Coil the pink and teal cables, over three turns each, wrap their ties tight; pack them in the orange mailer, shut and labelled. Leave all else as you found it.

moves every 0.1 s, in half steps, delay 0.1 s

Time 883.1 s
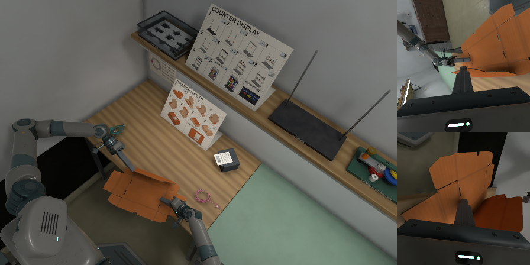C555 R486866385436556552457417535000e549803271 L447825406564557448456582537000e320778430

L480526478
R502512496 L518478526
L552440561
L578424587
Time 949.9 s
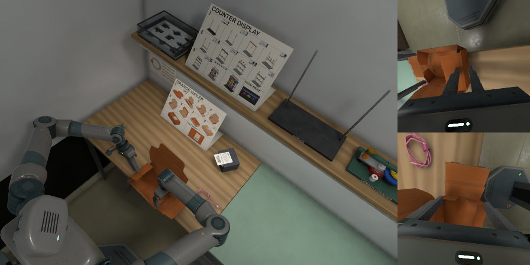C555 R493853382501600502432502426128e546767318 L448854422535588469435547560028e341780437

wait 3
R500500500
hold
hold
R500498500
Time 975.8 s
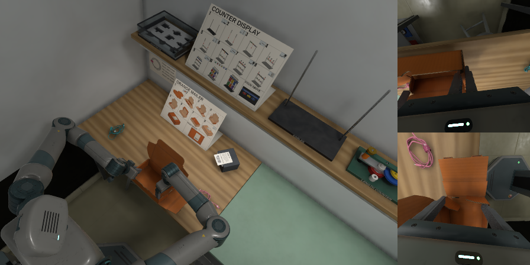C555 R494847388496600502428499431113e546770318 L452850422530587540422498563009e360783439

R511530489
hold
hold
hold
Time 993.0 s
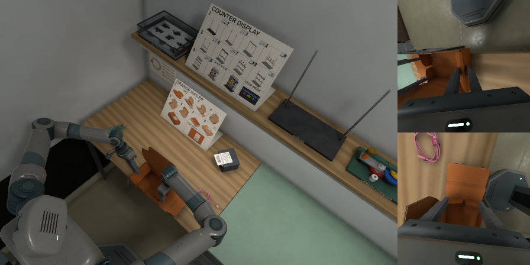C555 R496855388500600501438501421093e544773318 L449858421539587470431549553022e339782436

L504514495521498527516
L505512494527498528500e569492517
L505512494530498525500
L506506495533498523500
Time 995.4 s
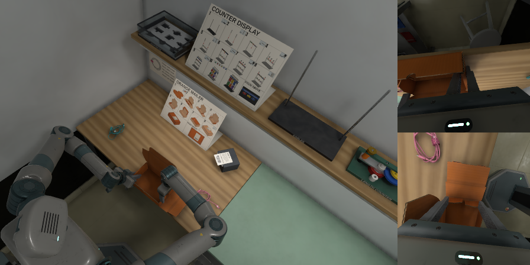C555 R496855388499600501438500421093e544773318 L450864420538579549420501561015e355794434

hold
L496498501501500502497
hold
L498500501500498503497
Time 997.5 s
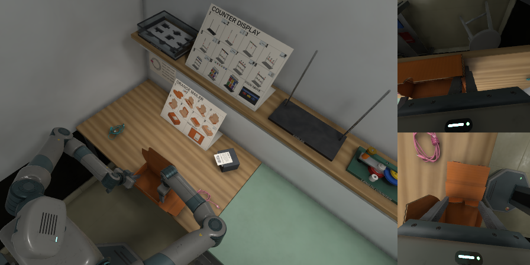C555 R496855388499600501438500421093e544773319 L449867421538578549420501560009e355796433

hold
L499528498500500503497
L499522498
hold
hold
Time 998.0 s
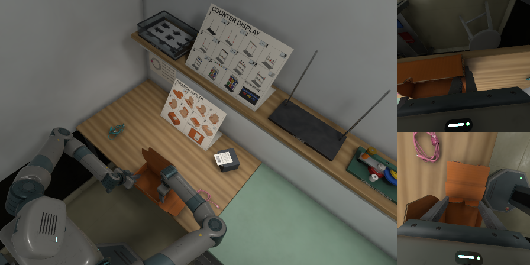C555 R496855388499600501438500421093e544773319 L449867421538578550420500560009e355796433

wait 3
R502488496
R504468492500504500500
R511456479503526508500
R522456463505550516500
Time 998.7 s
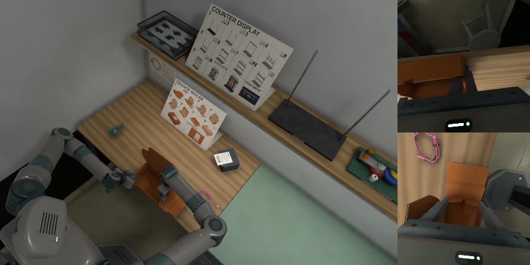C555 R496853388499600501438500422093e545773318 L449867421538578550420500560009e355796433

R532466450507570522500
R538474448508576527460e554508390
R542482450506578531460
R546490452503576533460
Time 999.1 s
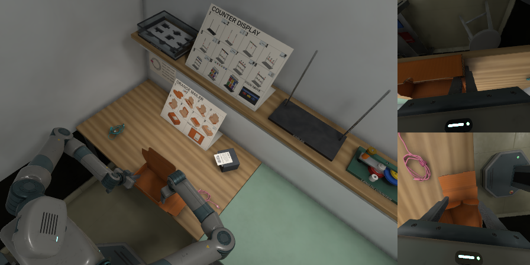C555 R500847380490599507415495447081e552773304 L449867421538578550420500560009e355796433

R552496452500574538460
R554502453496572541460
R560506456496572544485
R559508459496572544500
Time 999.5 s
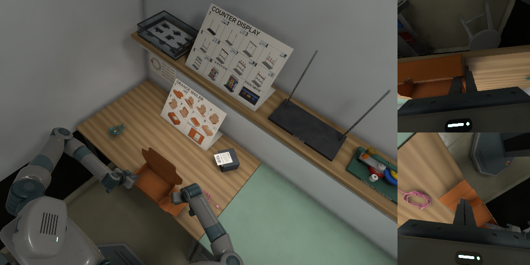C555 R509845372474595516404475489000e559776283 L449867421538578550420500560009e355796433

R556512464496570544500
R550522473496568544500e499520402
R539554482496560546500e490536422
R525586490498550547500e480554445
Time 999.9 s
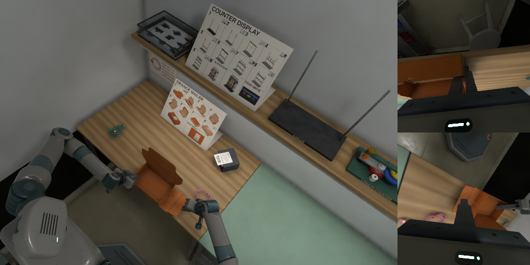C555 R519847365459586529418451529000e560780263 L449867421538578550420500560009e355796433

R509590498500532533500
R493570508
R478538517501504504500
R470520521 L499522498498500501500
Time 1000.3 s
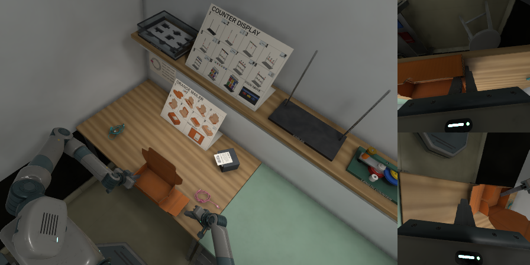C555 R522861364449576539439436546000e557788256 L449867421538578550420500560009e354796433

R466510524
R466502524
R468482525
R472460522499500498500
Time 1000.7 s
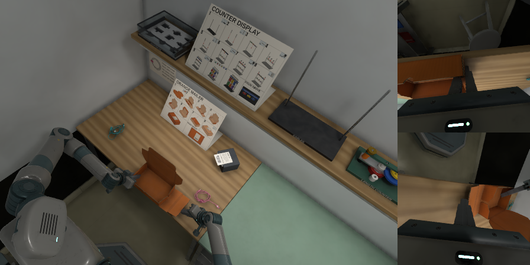C555 R516864368449576539439435546000e556791260 L449867421538578550420500560009e354796433

R467444523495500494500
R464442525490500487515
R461448528485500481500
R464456528483500478523
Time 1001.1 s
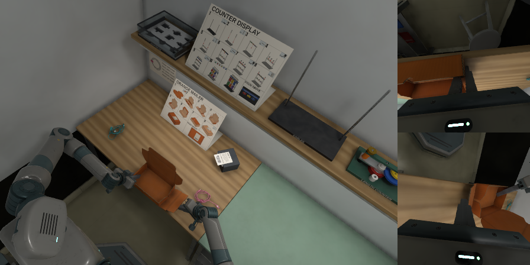C555 R511856372451579537437438548006e557788265 L449867421538578550420500560009e354796433

R462470530486500483500
R459484532493500491511e496486564
R456498532
R456506532499500498496
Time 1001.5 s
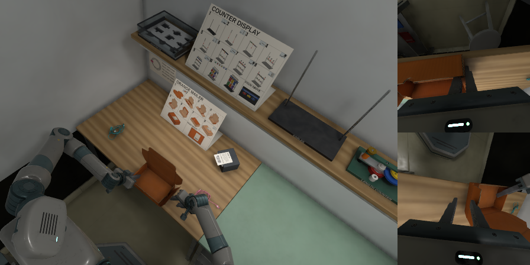C555 R505850377460586531431449552040e558783276 L449867421538578550420501560009e355796433

R461508528
R464510525500498500494
R472516519
R478522514
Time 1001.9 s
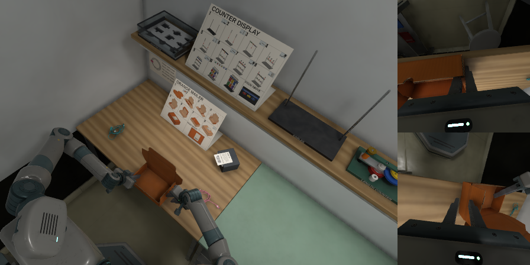C555 R498851382460587530431450552030e556784284 L449867421538578550420501560009e355796433

R486518508
L499522498
R497512500499500498500
hold
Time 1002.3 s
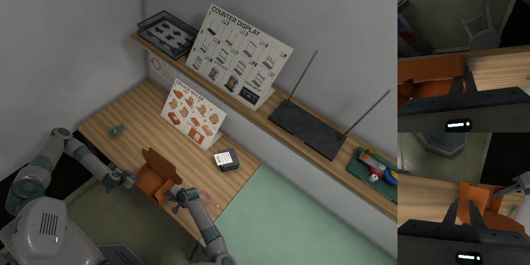C555 R495853385459586531431449551031e554786286 L449867421538578549420501560009e355796433

hold
hold
R500508497496500498495
R499508498
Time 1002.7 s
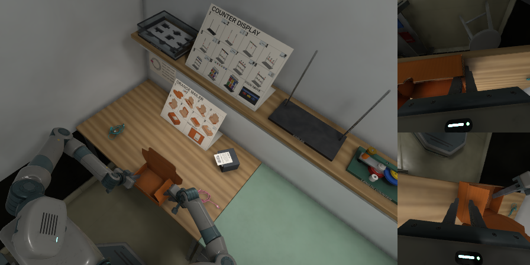C555 R495853385459586531431449551031e554786286 L449867421538578549420501560009e355796433

R495508504
R492508506499500498500
R489508509
R487508510
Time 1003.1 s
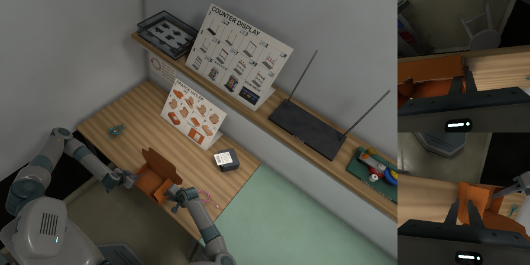C555 R494853385460586531431449552026e554787287 L449867421538578549420501560009e354796433

R489508509
R489512509 L499522498498500501497
R489514506
R489518506
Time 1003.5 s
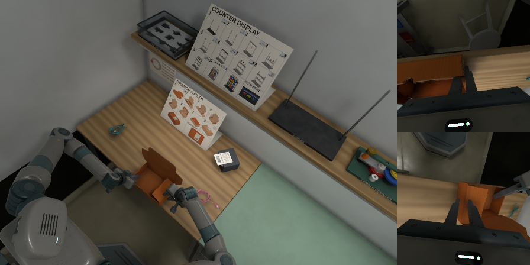C555 R493854386460587530431450552025e553787288 L449867421538578550420500560009e354796433

R491520505
R494524502
R496522501498500497497
R497520502493500491500 L499522498500500503500
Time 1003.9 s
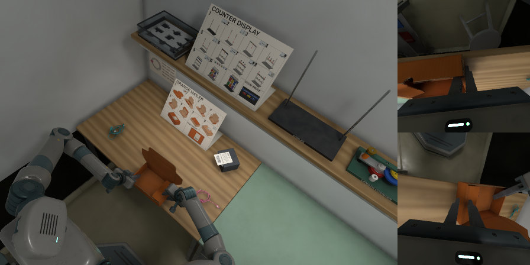C555 R492856387460586531431449552026e553789289 L449867421538578549420501560009e354796433

R498522501486500483500
R498526501480500475500
R500526500479500473500
R502518499484500479500
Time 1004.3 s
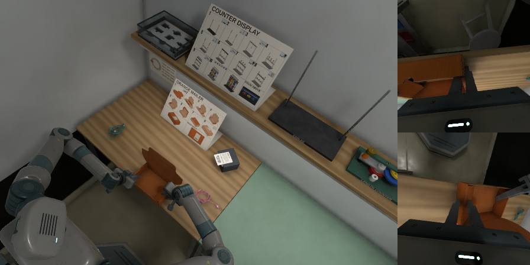C555 R491858387466590526428457554023e551787294 L449867421538578550420500560009e355796433

R505510496493500488497
hold
R505504496499500498497
hold
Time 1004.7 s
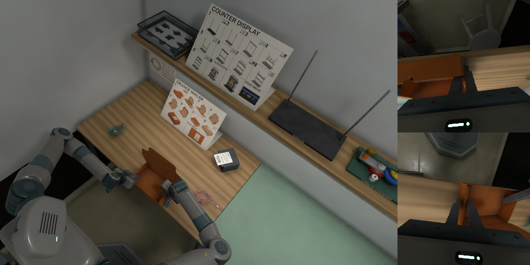C555 R491860387474594521425466556021e550786300 L449867421538578549420501560009e355796433

hold
R503504498499500498500
hold
hold
R502508499496502485515
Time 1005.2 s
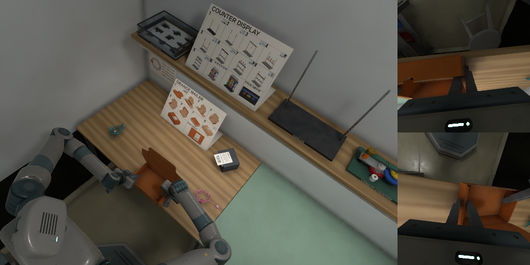C555 R491860387474594520425467557021e550786300 L449867421538578549420501560009e355796433

R501510502492502473500e484482548
R500512503489502463500e474478568
R499510506489502460500e468478576
R499508506491502459500e463480577
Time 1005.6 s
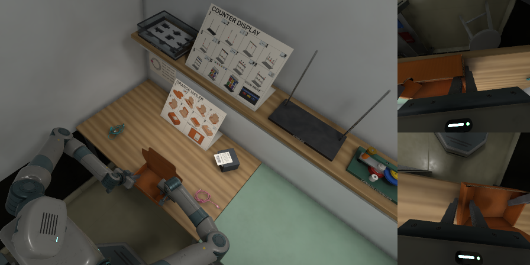C555 R491861388488598516421480559036e548784306 L449867421538578550420501560009e355796433

R501508507492502461504
R499510506504502466500
R500514503515502473500
R500516500523502477500
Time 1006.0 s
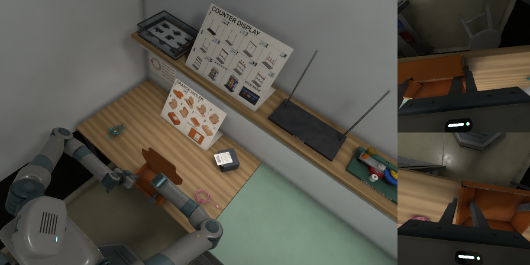C555 R491862389510598515420499560040e542781318 L449867421538578549420501560009e355796433

R500516500527500479500
R500512500527500479500
R500508497525500480497
R502504499524500482500
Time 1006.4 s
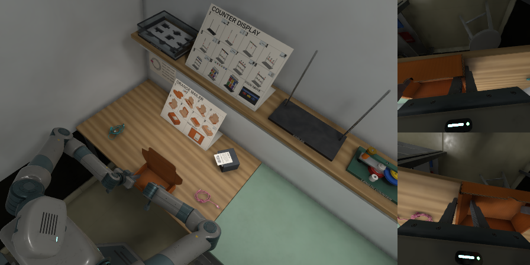C555 R490865389522593530420500560040e540785317 L449867421538578549420501560009e355796433

R503502498522500483488
R506502495527500479500e494524492
R508500494530500479490e494526489
R511498491522500483490
